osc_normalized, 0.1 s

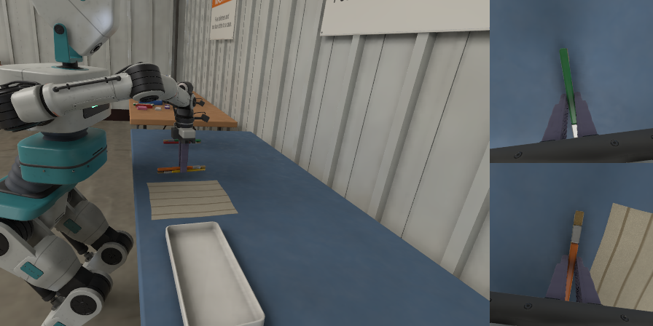R 412 96 36, 0 1 -100, 40 -91 0, 13. L 360 473 35, 0 0 -100, 32 -95 0, 13. Base. Camera 547 -992 465, 9 94 -33, 99 -5 11

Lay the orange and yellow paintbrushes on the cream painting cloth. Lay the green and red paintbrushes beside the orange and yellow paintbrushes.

[0.009, -0.035, 0.116, 0.001, -0.001, -0.055, 1.00, 0.010, -0.051, 0.118, 0.000, -0.006, -0.056, 1.00, 0.000, 0.000, 0.000]
